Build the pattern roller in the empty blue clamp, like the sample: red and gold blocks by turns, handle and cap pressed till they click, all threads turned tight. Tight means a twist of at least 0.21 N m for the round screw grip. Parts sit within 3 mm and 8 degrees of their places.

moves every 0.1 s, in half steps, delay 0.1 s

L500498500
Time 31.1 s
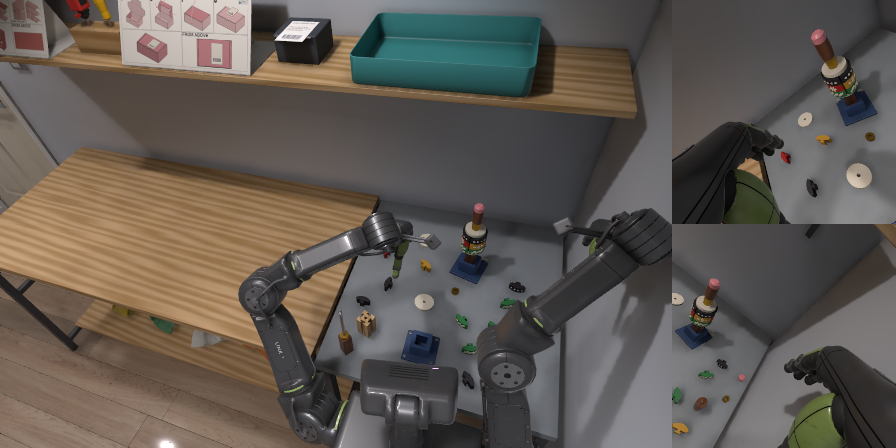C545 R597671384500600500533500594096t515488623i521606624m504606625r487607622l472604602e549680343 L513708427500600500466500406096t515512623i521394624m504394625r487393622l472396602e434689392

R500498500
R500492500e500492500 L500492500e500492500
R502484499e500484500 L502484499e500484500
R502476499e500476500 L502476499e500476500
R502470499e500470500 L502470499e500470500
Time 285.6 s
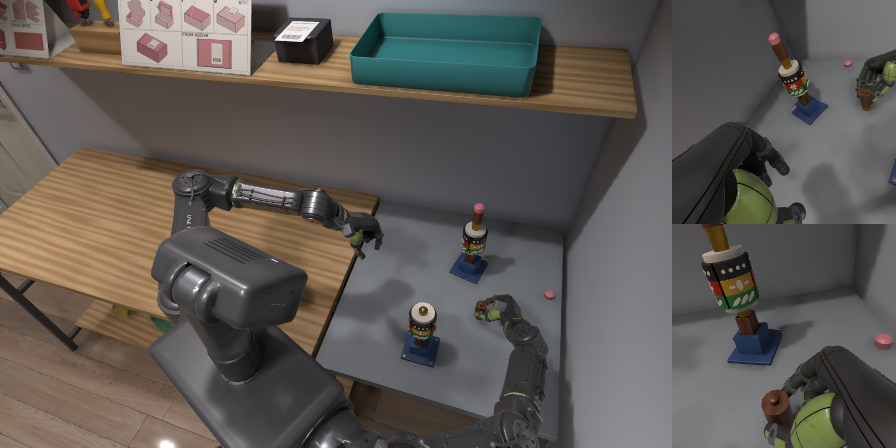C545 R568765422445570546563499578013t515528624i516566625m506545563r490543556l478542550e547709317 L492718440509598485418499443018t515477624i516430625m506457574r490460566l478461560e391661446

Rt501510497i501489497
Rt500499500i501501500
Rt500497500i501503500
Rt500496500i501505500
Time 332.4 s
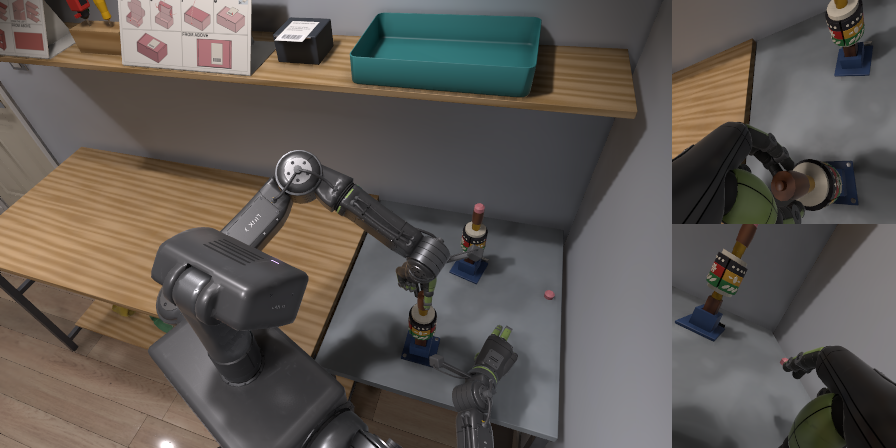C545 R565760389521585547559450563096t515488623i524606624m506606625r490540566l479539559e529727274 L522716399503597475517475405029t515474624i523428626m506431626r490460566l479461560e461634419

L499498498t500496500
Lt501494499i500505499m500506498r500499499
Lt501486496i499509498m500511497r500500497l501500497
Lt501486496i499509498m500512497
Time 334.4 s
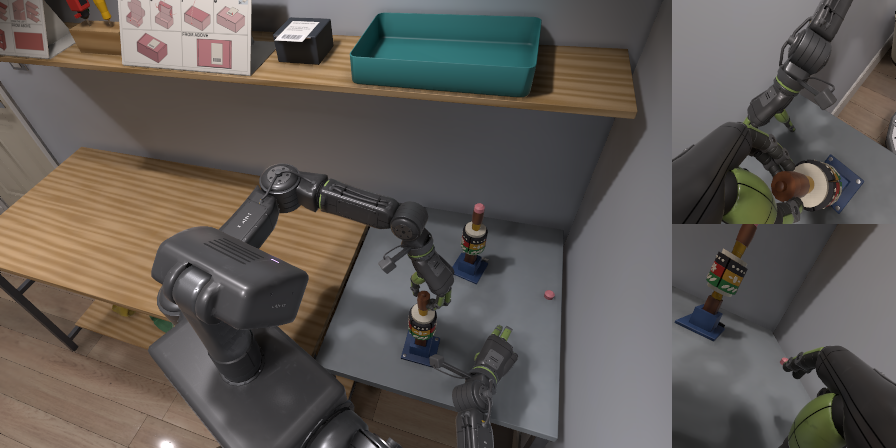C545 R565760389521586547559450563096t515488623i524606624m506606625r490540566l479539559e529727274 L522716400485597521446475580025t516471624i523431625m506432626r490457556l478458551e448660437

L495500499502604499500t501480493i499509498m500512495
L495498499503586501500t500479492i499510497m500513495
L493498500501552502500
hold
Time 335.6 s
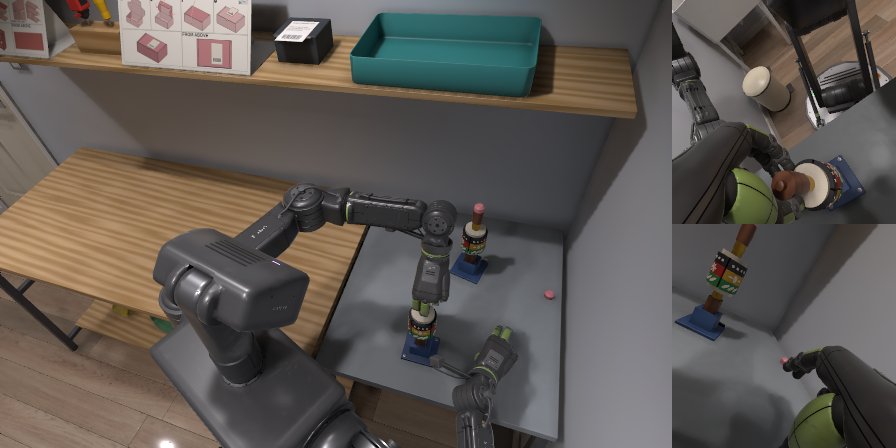C545 R565760388521585547559450563096t515488623i524606624m506606625r490540566l479539559e529728274 L523716399511597522544476587023t518470624i523431625m505433625r490457556l478458551e460664428

L495498503502576499500
L495498503503574498500e525486479
L495498503504566500500t495465484
L496498505503554501500
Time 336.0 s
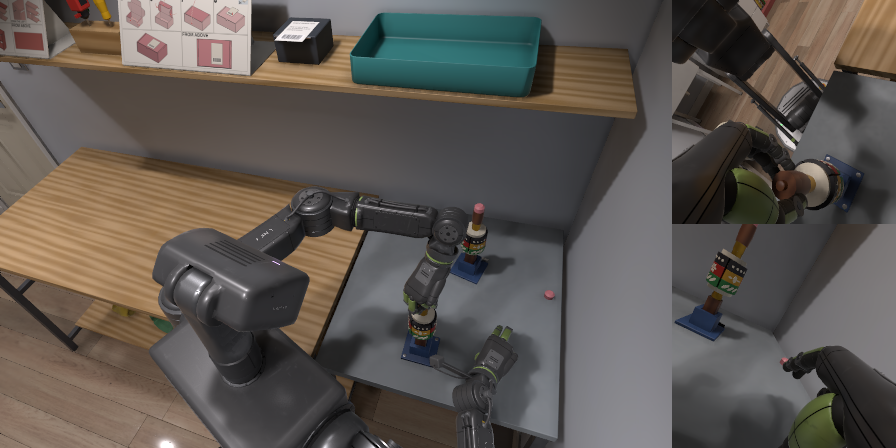C545 R565760388521585547559450563096t515488623i524606624m506606625r490540566l479539559e529727274 L523716399521597513581475553022t523470624i524431625m504434625r490457556l478458551e464662424

L496498505503534501500
Lt490466484
Lt488466484
hold
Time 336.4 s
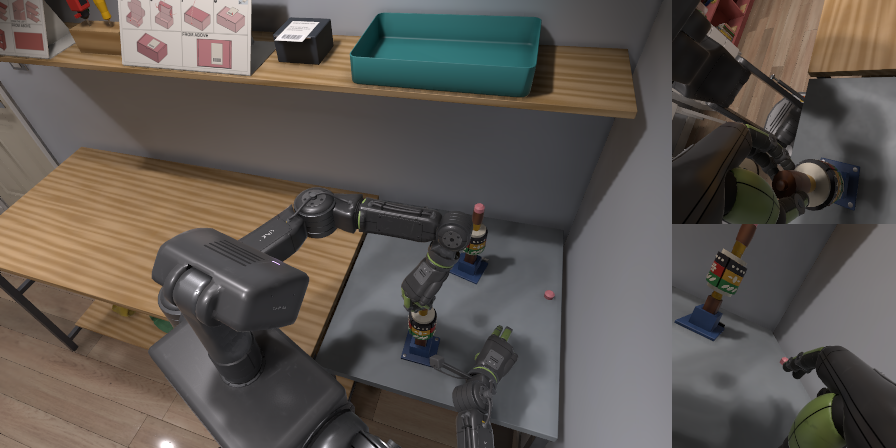C545 R565760388521586547559450563096t515488623i524606624m506606625r490540566l479539559e529727274 L523716399522597509588476541021t523469624i523431625m504434625r490457556l478458551e465662423

Lt492473489i499514496m501515494
L497498502503498498500t496491497i500505499m501505498
L497498502503494498500t500501500i500499500m500499500
L497498502502488499500t500503500i499497500m500496500
L498498501502484499500t500505500i499495500m500495500
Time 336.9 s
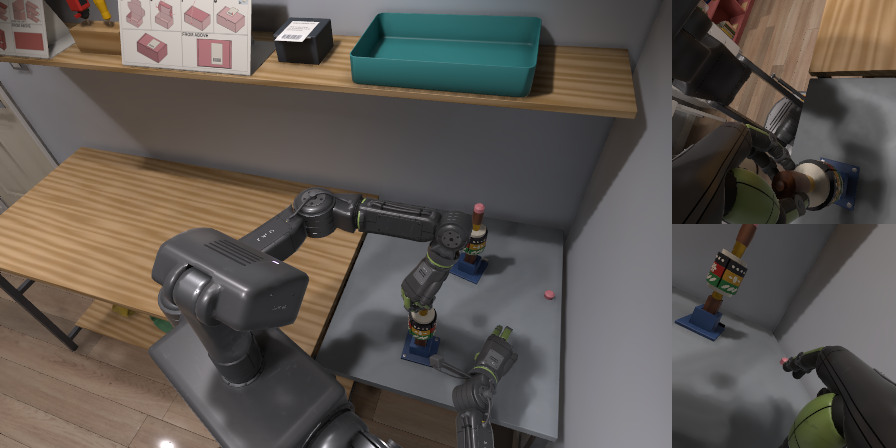C545 R565760389521586547559450563096t515488623i524606624m506606625r490540566l479539559e529727274 L523716399522597511587476544024t524471624i524430625m503433625r490457556l478458551e465662423

L498498501502488499500t496510500i500492500m501492500r500502504l500502504
L497496499t494508501i500496500m503494500r500501503l500501503
L497486499t494505500i501501500m503497500r500502507l501502505e502488499
L497474499t496502500m502500500l500500503e499474498
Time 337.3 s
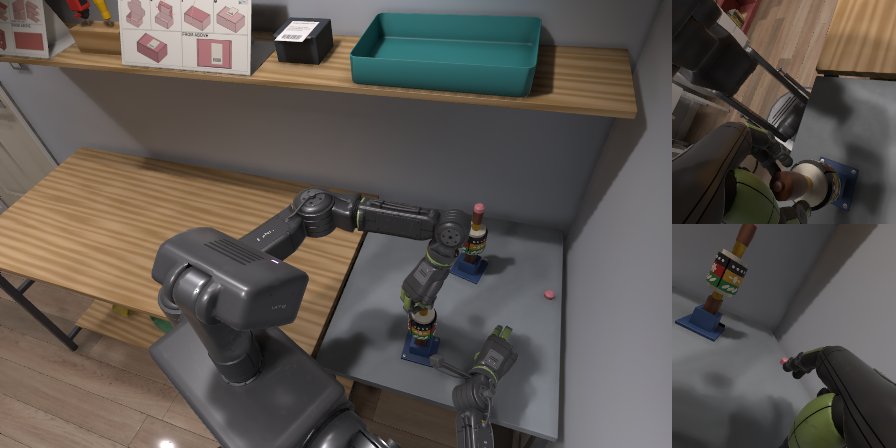C545 R565760389521586547559450563096t515488623i524606624m506606625r490540566l479539559e529727274 L523716400521597513583475549041t519480624i523423625m505425625r490458559l478460554e465662424

L497464499t497501500i500502500r500500504l500500503e502464496
L496460498r500500502l500500502e498470497
L497460499r500500502e502476496
L496478500l501500501e499488498
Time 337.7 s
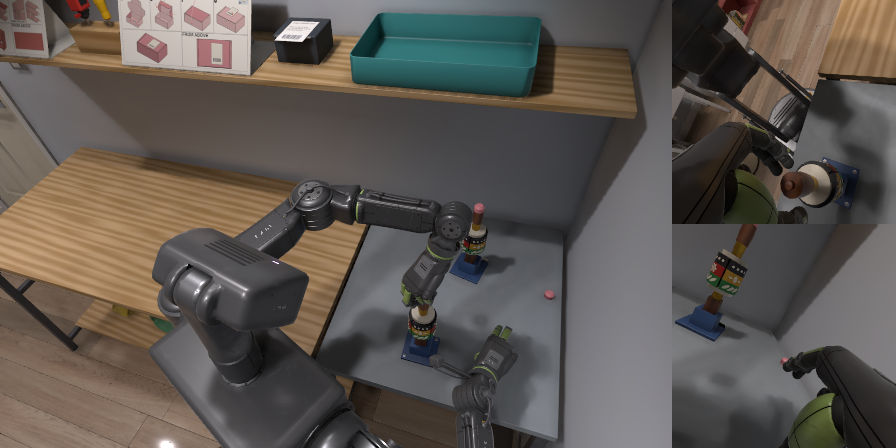C545 R565760388521585547559450563096t515488623i524606624m506606625r490540566l479539559e529728274 L523708399521597513583475549040t515481624i524426625m506425625r490459564l478460558e465655423

L498486501l501500501
Lr500500501
Ll500501501
hold
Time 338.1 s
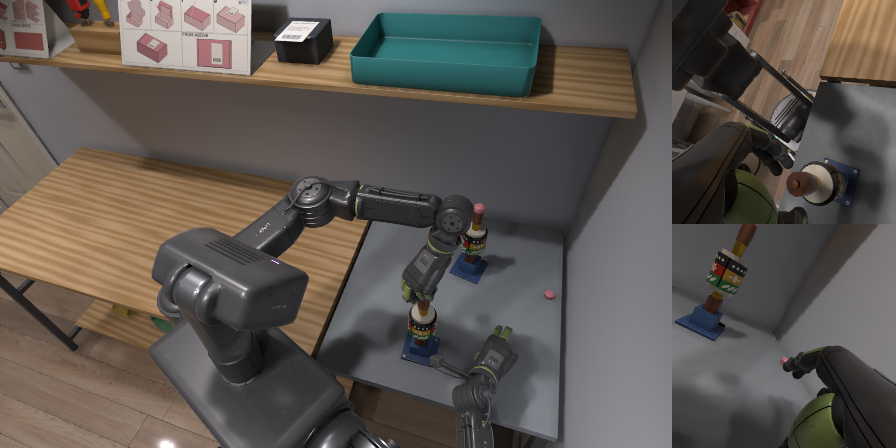C545 R565760389521586547559450563096t515488623i524606624m506606625r490540566l479539559e529728274 L523706400521597513583475549040t515481624i524426625m506425625r490460566l479461559e465654423

R498496497500502500500t500505501i500492501m500494500 L493498500
R501486486500508500500t500511501i500485501m500488500 L476494498
R507472473498518504500t500515501i500486501m500488500 L453492499
R514454453495536507500t500513500i500488500m500488500 L423502503
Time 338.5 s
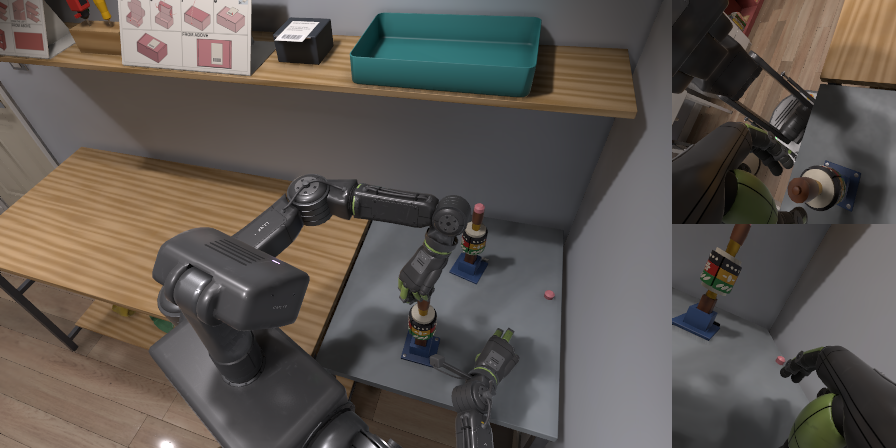C545 R566757385523586545564452559080t515499624i524592625m506595625r490540566l479539559e528728273 L518706399521597513583475549040t515481624i523426625m506425625r490460566l478461559e461654426

R521438433493554508500t500512500i500488500m500488500 L400520506
R524430422493566511500t500513500i500489500m500488500e478516515 L402546501
R527426418492572514500t500512500i500494500m500488500e488516535 L419566496
R529428419495568515500t500504500i500495500m500495500 L443562493
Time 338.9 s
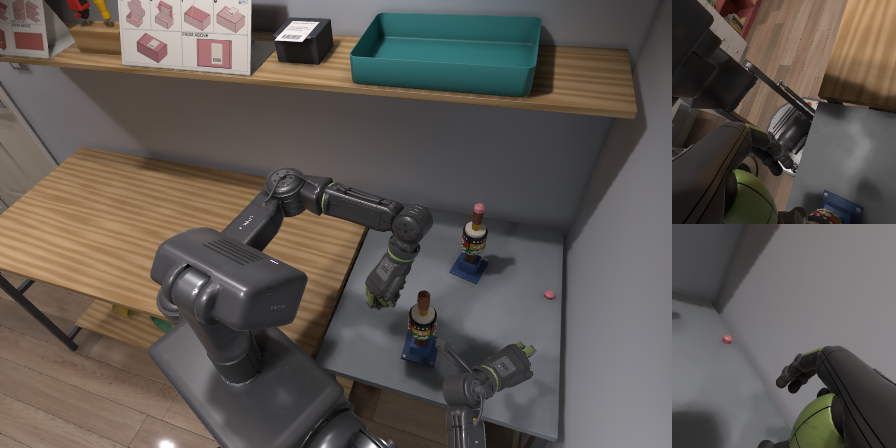C545 R572743369532590528588460526050t515515624i523579626m506580625r490540566l478539559e524731275 L499715400522597514583474549040t515481624i523426625m506425625r490460566l478461559e447659437

R529436426496560514500t500502500m500495500 L465540495
R520450442497544511500t500503500m500498500 L482518497
R510466462499526505500t501519497i499491499m500491498r500501498l500501498 L492504498e497498502
R505482481499512503500t500506499i500496499m500497499r500501500l501500500e501496506 Le500494500
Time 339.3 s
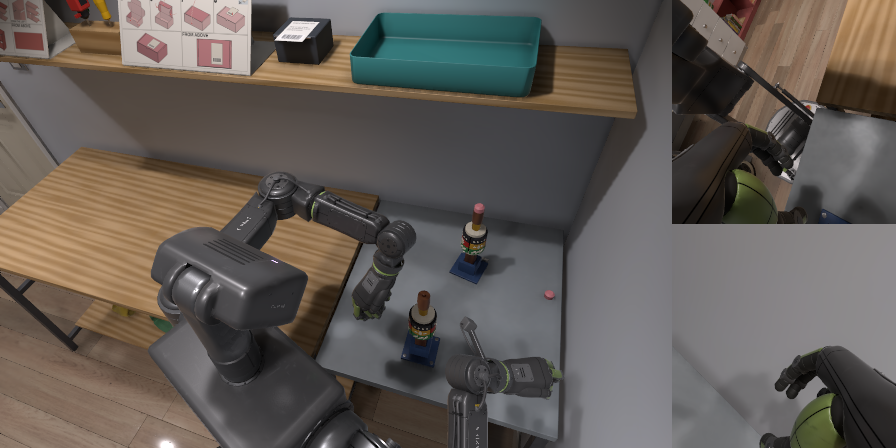C545 R577733356532593517595468497037t515522624i523574625m506574625r490540565l478539559e524732281 L494720399521597513583475549040t515481624i523426625m506425625r490460566l478461559e444662439

Rt500496500i500502500m500501500r500500501e506500506
Rm500504501l500500501
hold
hold
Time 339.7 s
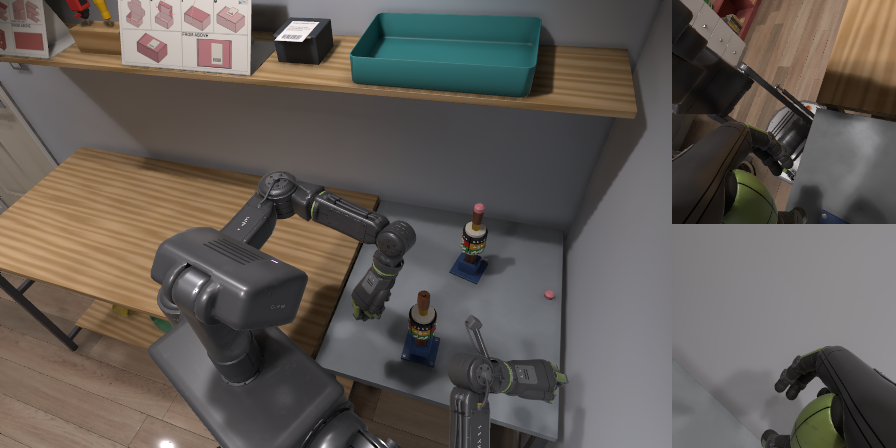C545 R577732355532593516595469495042t515519624i523575625m506575625r490540566l479539559e524732282 L494720399521597513583475549040t515481624i523426625m506425625r490460566l478461559e444662439

hold
B500499503
B502496512
B505491525
B508485538
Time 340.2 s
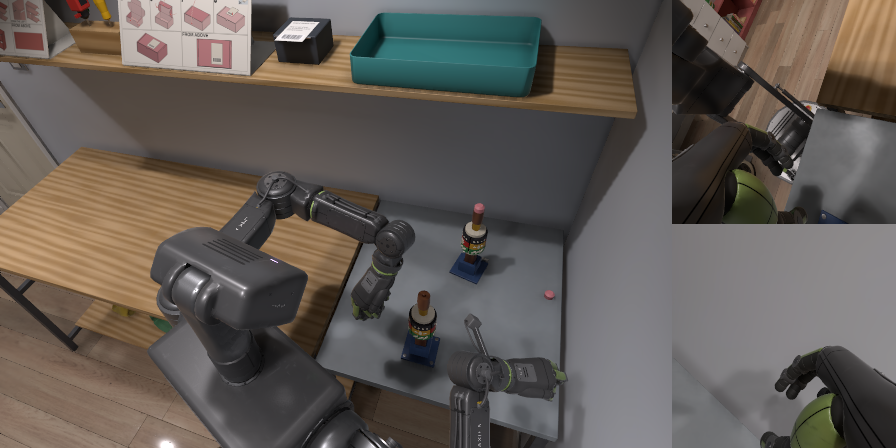C545 R577732358532593517595468497043t515518624i523576625m506575625r490540566l478539559e528732285 L493720400521597514582475551040t515481624i523426625m506425625r490460566l478461559e441662438

R502500499 B510481549
B512478559
B514476567
B515474572
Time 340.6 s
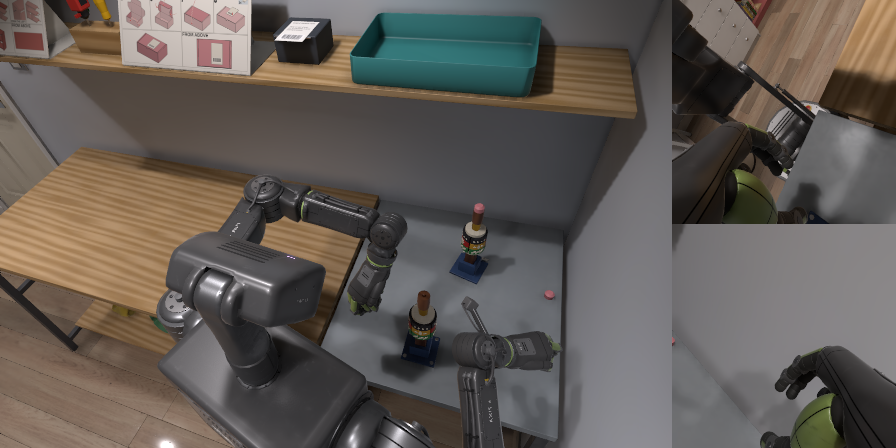C545 R580732377529593521594468512043t515518624i523576625m506575625r490540566l478539559e543732298 L491720405518597517573475563040t515481624i523426625m506425625r490460566l478461559e432662435

B516473575
B516472576
B516473574
B515475569
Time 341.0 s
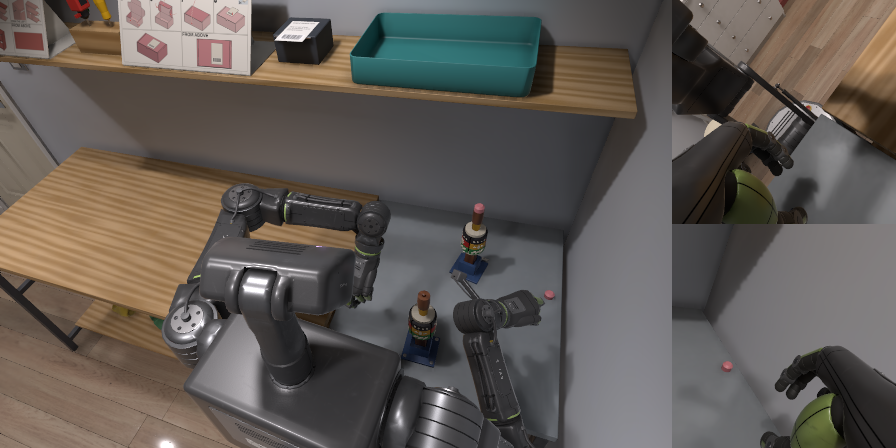C545 R578732404523593527589468533043t515518624i523576625m506575625r490540566l478539559e560732319 L484720412514597520557475578040t515481624i523426625m506425625r490460566l478461559e420662427

B513478562
B511481553
B508484543
B506488531
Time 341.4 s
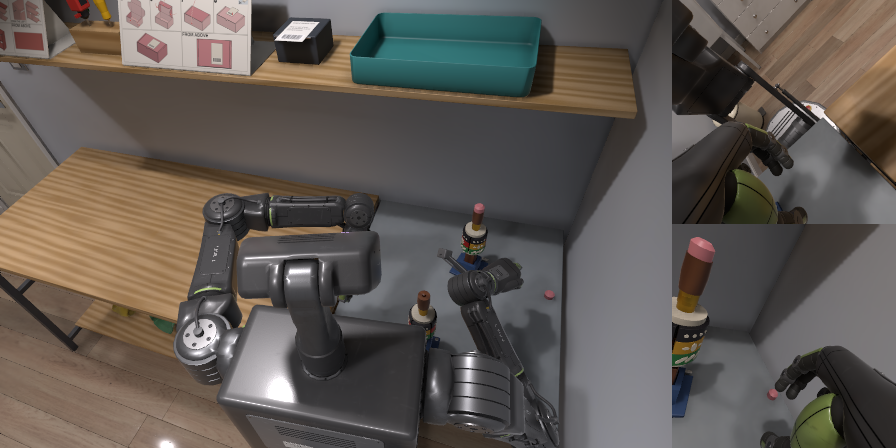C545 R572732425518594531582469548043t515518624i523576625m506575625r490540566l478539559e568732337 L478720416510597523542475587040t515481624i523426625m506425625r490460566l478461559e413662420

B503493518
hold
hold
hold
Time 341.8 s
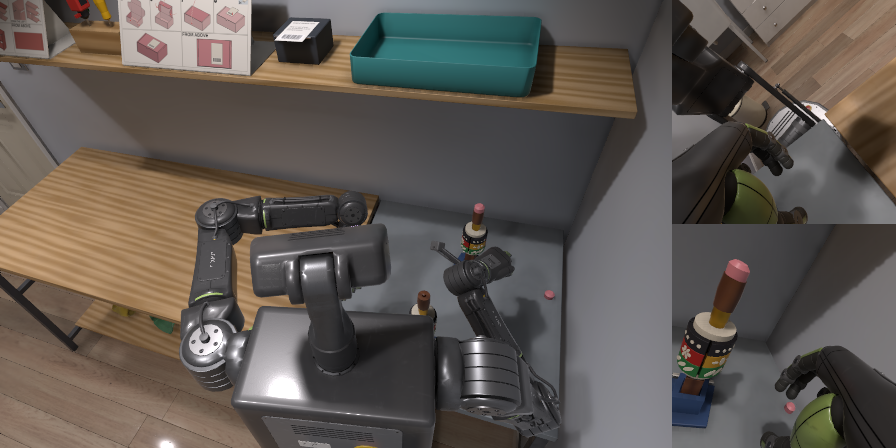C545 R570732430516593531579469552043t515518624i523576625m506575625r490540566l478539559e570732340 L477720417509597523538475589040t515481624i523426625m506425625r490460566l478461559e412662419

hold
hold
R512510500499508503500
R527522503498520504500
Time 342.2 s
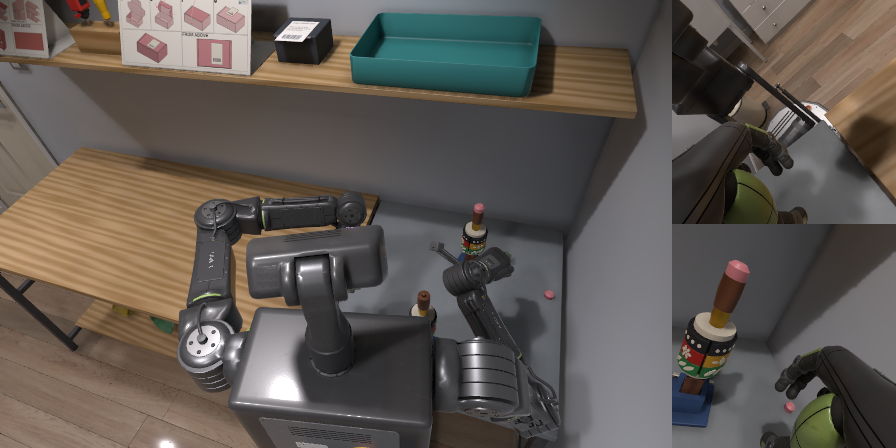C545 R570733430516594531580469552043t515518624i523576625m506575625r490540566l478539559e570732340 L477720417509597523538475589040t515481624i523426625m506425625r490460566l478461559e412662419

R549536504497536506500
R567548505496552509500
R582556506496564514500
R588556509497572515500e474494559
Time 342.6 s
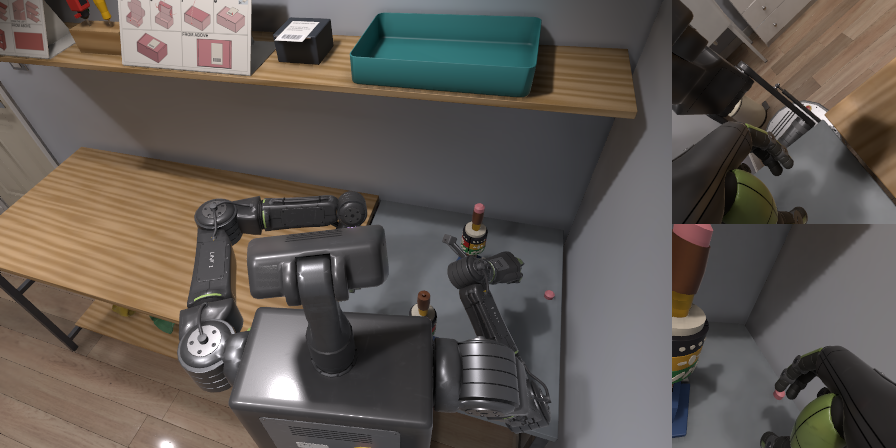C545 R582742431519596523594476525043t515518624i523576625m506575625r490540566l478539559e564733346 L477720416509597523538475589040t515481624i523426625m506425625r490460566l478461559e412662419

R590554508500576516500e479484572
R590552508502576515500e483476579
R587550510504576516500
R583546512506574515500
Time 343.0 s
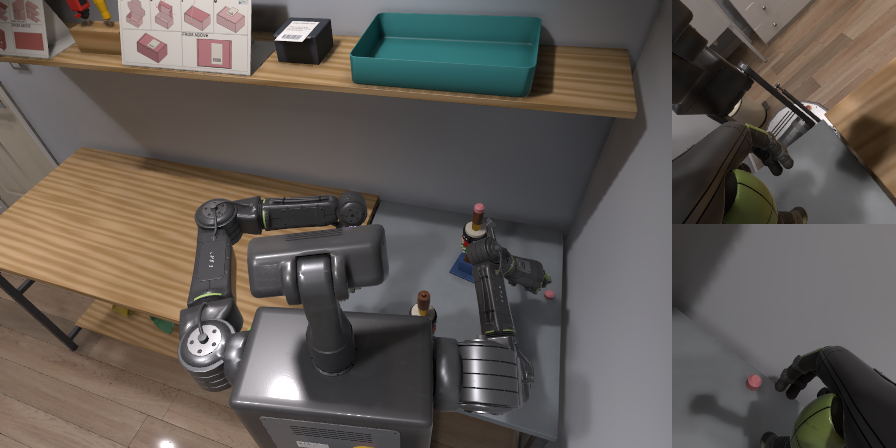C545 R602755433516598513595488471043t515518624i523576625m506575625r490540566l478539559e560728362 L477720417509597523538475589040t515481624i523426625m506425625r490460566l478461559e412662419

R570542513509566511500
R557538511509558508500
R544534509507544505500
R530530508504526502500
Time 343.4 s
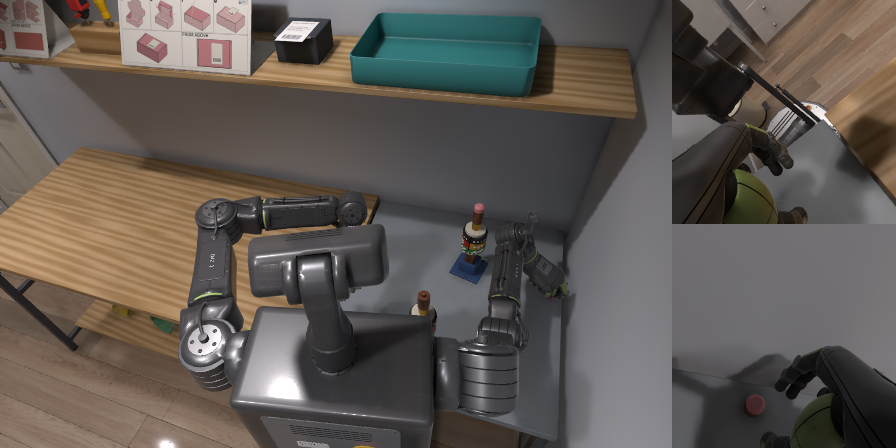C545 R617766437513599512569499428043t515518624i523576625m506575625r490540566l478539559e562715379 L477720417509597523538475589040t515481624i523426625m506425625r490460566l478461559e412662419

R516522504501512502500
hold
R501498497
R498496497502500499500
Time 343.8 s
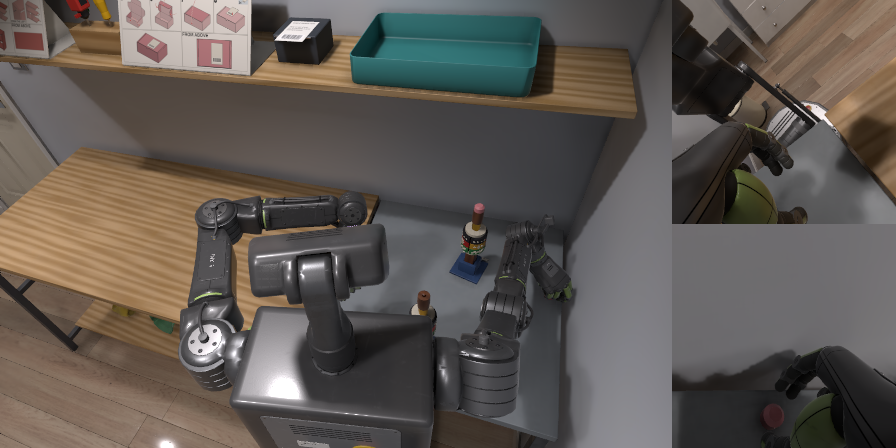C545 R619769438512599511565500424043t515518624i523576625m506575625r490540566l478539559e563710382 L477720417509597523538475589040t515481624i523426625m506425625r490460566l478461559e412662419

hold
hold
R496510498t500501500i500499500
R496522498r500500499
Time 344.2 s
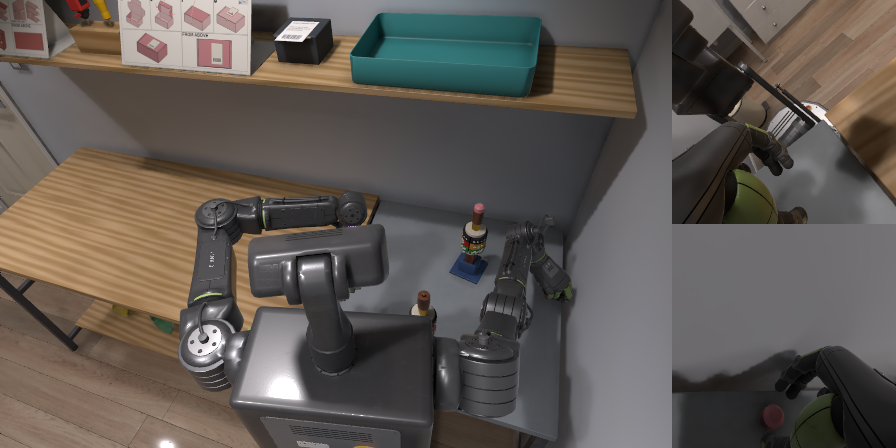C545 R619769438513598512565501424043t515518624i523576625m506575625r490540566l478539559e563711382 L477720417509597523538475589040t515481624i523426625m506425625r490460566l478461559e412662419

R496520498
R496512498500500500500t500501500
R496504498r500500499l501500499
hold
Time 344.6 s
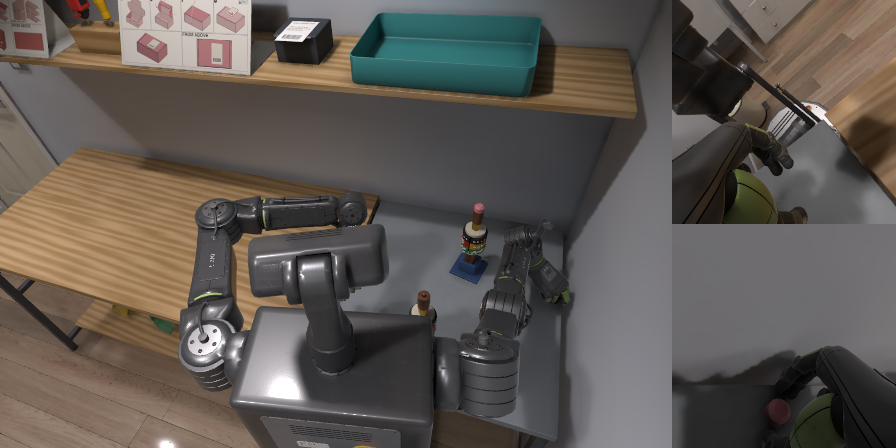C545 R619774437513599511565500424041t515519624i523575625m506576625r490540566l478539559e563709384 L477720417509597523538475589040t515481624i523426625m506425625r490460566l478461559e412662419

hold
hold
Rr500500499
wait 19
Rt500502500i500499500m500499500
Rt500506500i500497500m500497500l500500499
Rt500511498i500494499m500494499r500500497l500500498
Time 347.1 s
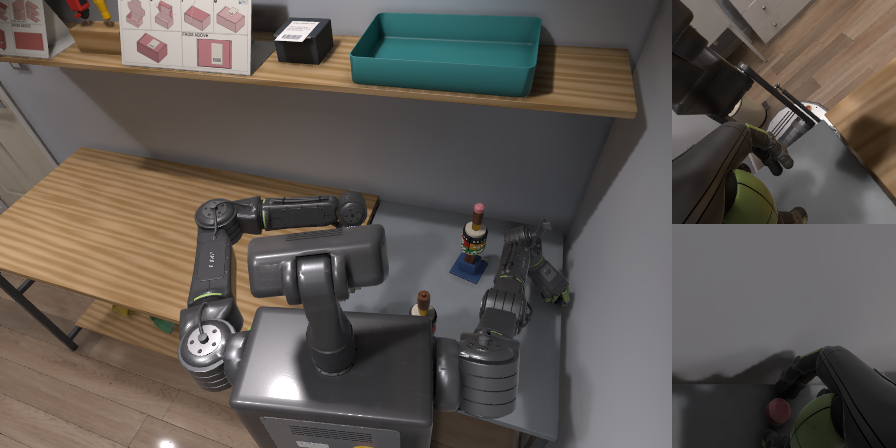C545 R619774438513599511565500424038t516522624i523574625m506575625r490540564l479539558e563709384 L477720417509597523538475589040t515481624i523426625m506425625r490460566l478461559e412662419

Rt501513498i500493499m500492499l500500497
Rt501511498i500494499m500493499r500500497
Rt500508498i500495499m500494499r500500497l501501498
Rt500506498i499494499l501501498
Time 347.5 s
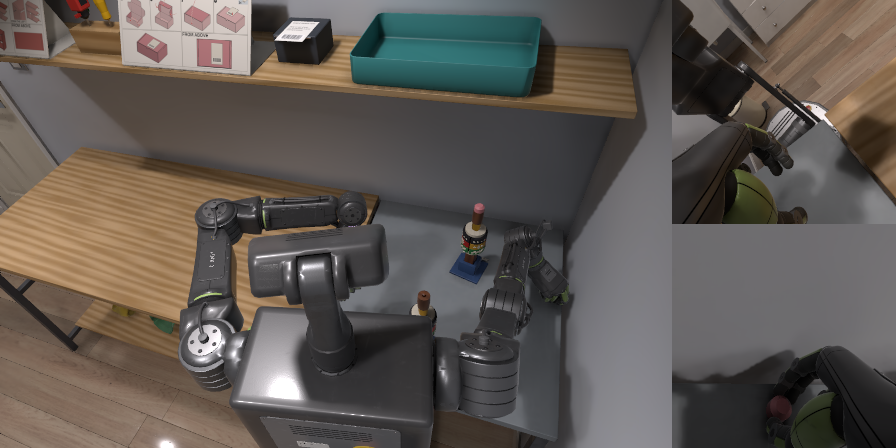C545 R619774438513599511565500424020t516532622i524567624m506568624r491540560l479540555e563709384 L477720417509597523538475589040t515481624i523426625m506425625r490460566l478461559e412662419

Rt500505499m500496500r500500497l500501498
Rt500503500i500497500m500498501r500501498l500500498
Ri500497500r499501498l500500498
Rt500506499i500496500m500497500l500501498
Rt501508498i499495499m500497499r499501499
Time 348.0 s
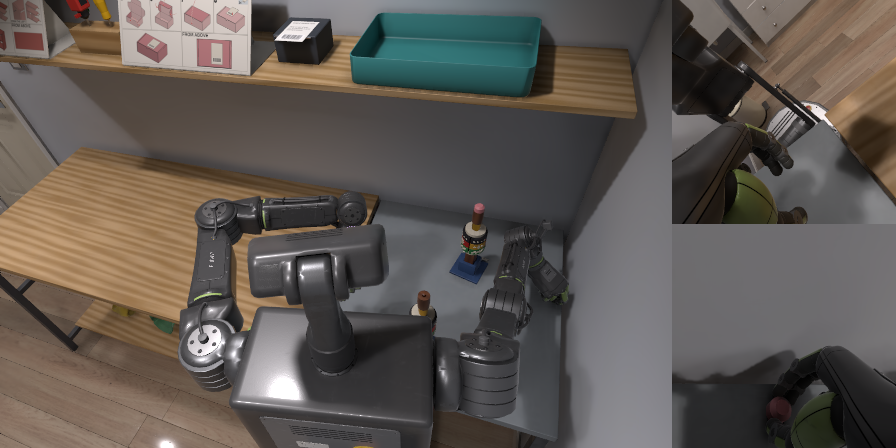C545 R619774438513599511565500424020t516531623i524566625m506567625r490541557l479541552e563709384 L477720416509597523538475589040t515481624i523426625m506425625r490460566l478461559e412662419

Rt501509497m500496498
Rr500502499
Rt501511497i499493498m500494499
Rt500506499i500495499m500496500
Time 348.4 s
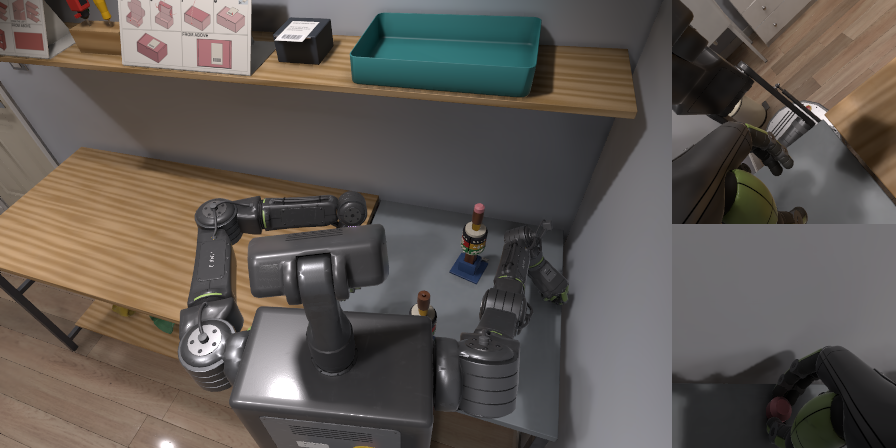C545 R619774438513599511565501424019t516532623i523566625m506566624r490543556l478541551e563709384 L477720417509597523538475589040t515481624i523426625m506425625r490460566l478461559e412662419

R498496497t501507499
R491486500500492500500t501510498i499494499m500496499
R481470504500480500500t501509498i499495499
R471458502500464500500t500507498i499496499m500497499
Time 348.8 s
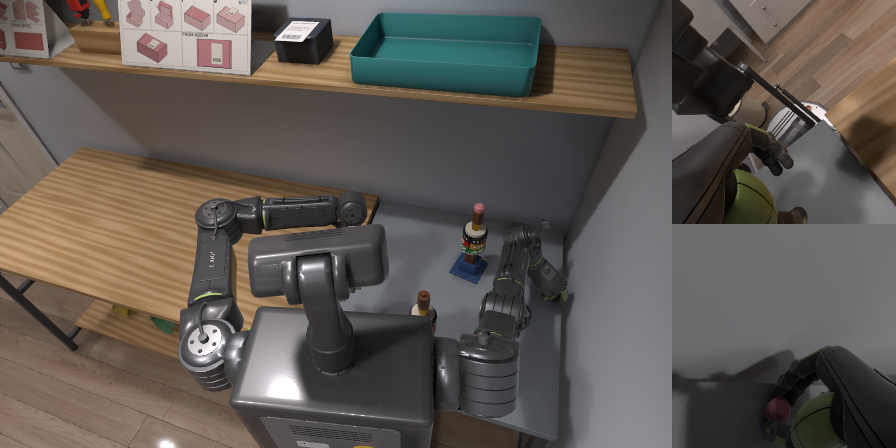C545 R617771438512599512570501429020t516531624i523566625m506566625r490543556l478541551e562713380 L477720417509597523538475589040t515481624i523426625m506425625r490460566l478461559e412662419

R466454501500450500500t501508498
R461454500500440500500t501510497i499495499m500496499
R457450502500430500500t501511496i499494498m500495498e509544431
R452448504500424500500e519534429
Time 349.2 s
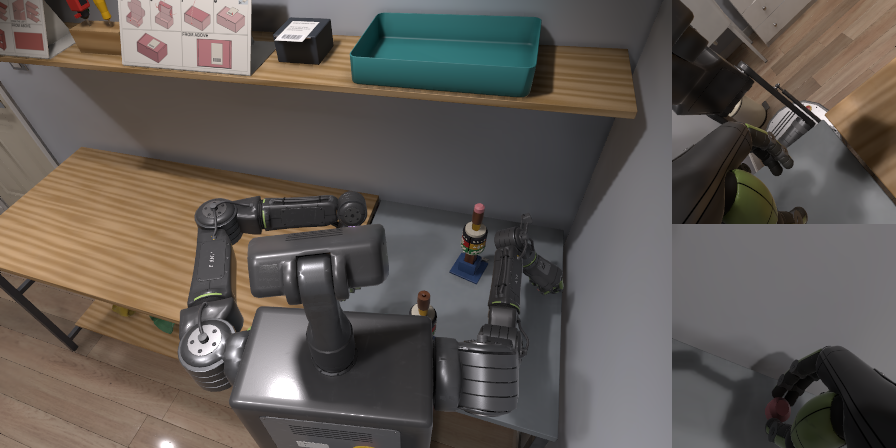C545 R609762439505599516594501465019t516532624i523566625m506566625r490543556l478541551e561726366 L477720416509597523538475589040t515481624i523426625m506425625r490460566l478461559e412662419

R450448505502420499500t501512496i499492498m500493498
R447448505503420501500
R447446505501420502500
R446444506500420500500
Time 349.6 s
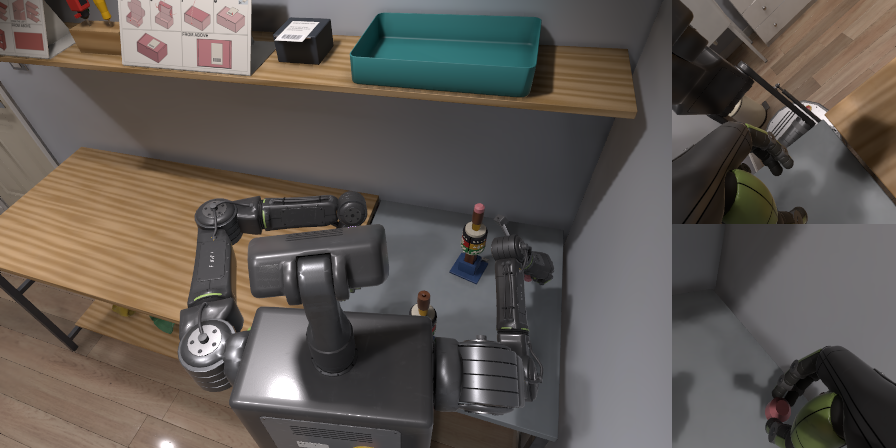C545 R598751440495598517597500524019t516532623i523565625m506565625r490543556l478541551e567729353 L477720416509597523538475589040t515481624i523426625m506425625r490460566l478461559e412662419

R445442508500420500500e542488473
R442442512500422500500e545480486
R441440513501424502500
R446440515501432502500
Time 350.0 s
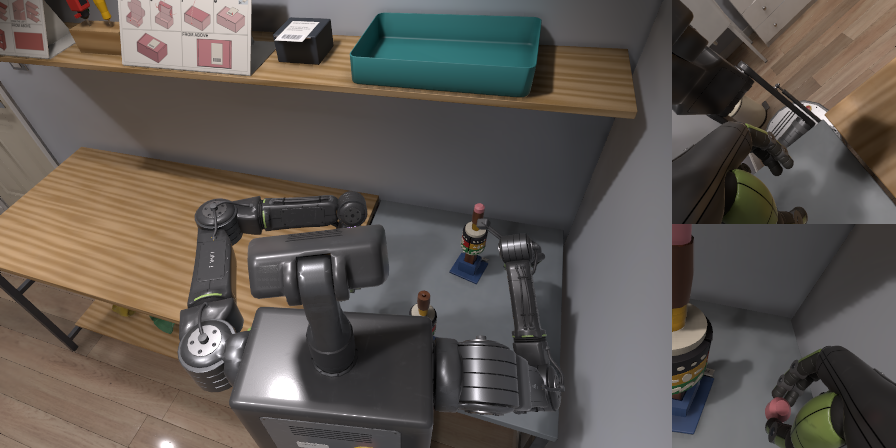C545 R585739442487598512567500574019t516532623i523565625m506565625r490543556l478541551e575726349 L477720416509597523538475589040t515481624i523426625m506425625r490460566l478461559e412662419

R459452512501450502500
R473468509500470500500
R487482505500488500500t501510498i500495499m500495499
R496492500t501508498m500496499
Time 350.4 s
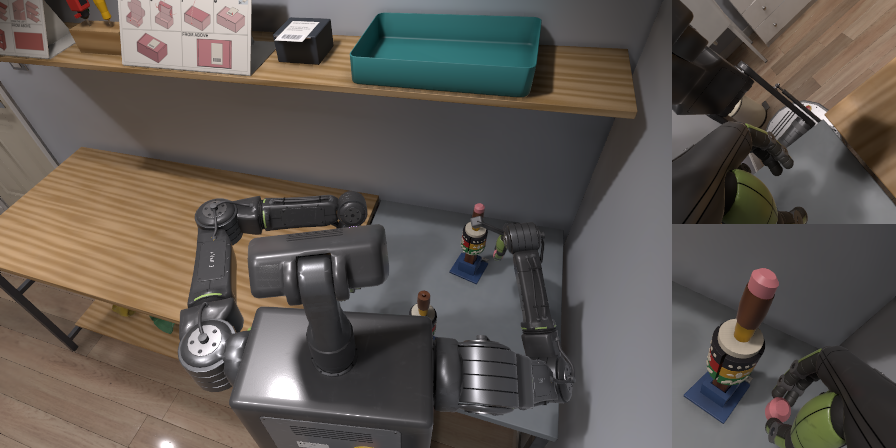C545 R579732444485599508546500589019t516531624i524565625m506565625r490543556l478541551e578723352 L477720417509597523538475589040t515481624i523426625m506425625r490460566l478461559e412662419

R499498498501500502500
R499498498
hold
B499501499
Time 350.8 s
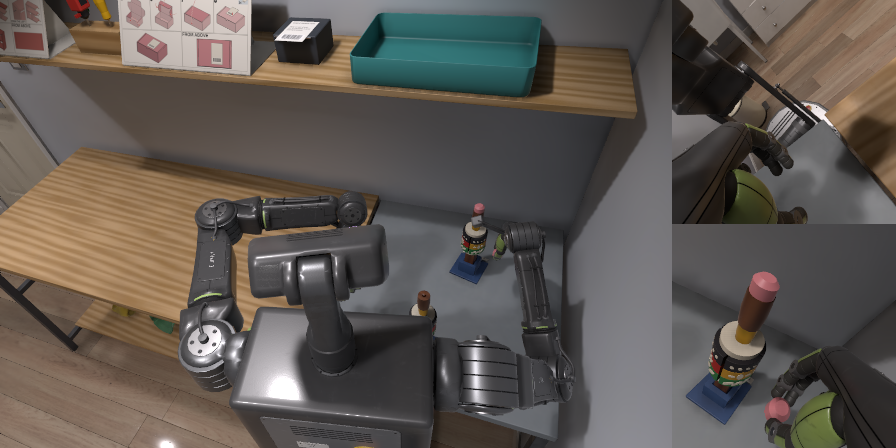C545 R579732444484598508546500589019t516531624i524565625m506566625r490543556l478541551e578723352 L477720416509597523538475589040t515481624i523426625m506425625r490460566l478461559e412662419

B493506495
B484515489
B474525482
B466533476
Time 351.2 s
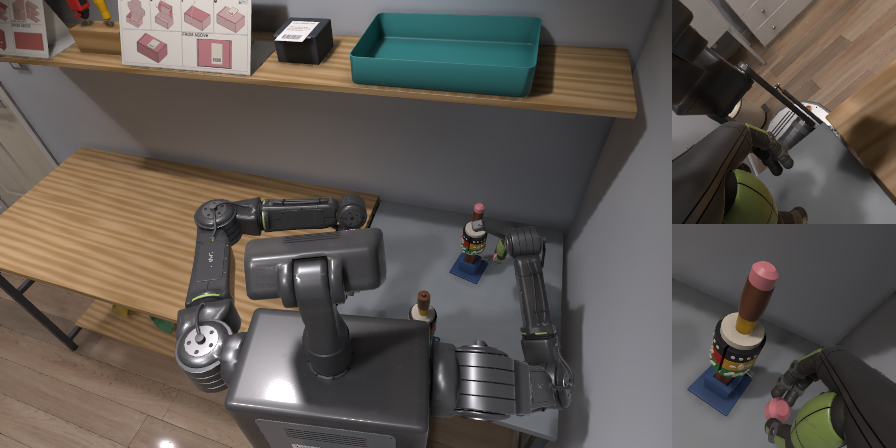C545 R577733437484598509549500587019t516531624i524565625m506566625r490543556l478541551e573723344 L474720412510597522541476588040t515481624i523426625m506425625r490460566l478461559e408662415

B460538471
B457542468
B456543467
B457542468
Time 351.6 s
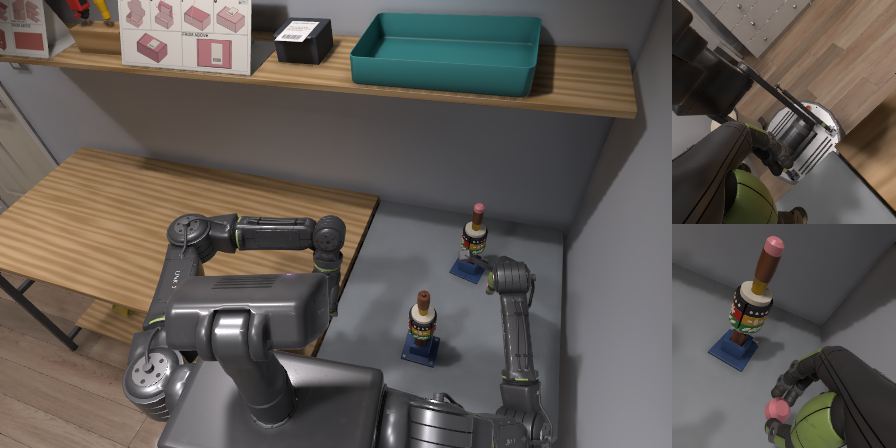C545 R566731410485598511557500582019t516531624i524565625m506566625r490543556l478541551e554723319 L461720395512597522549475584040t515481624i523426625m506425625r490460566l478461559e397662406

B460538471
B466533475
B473526480
B482517487
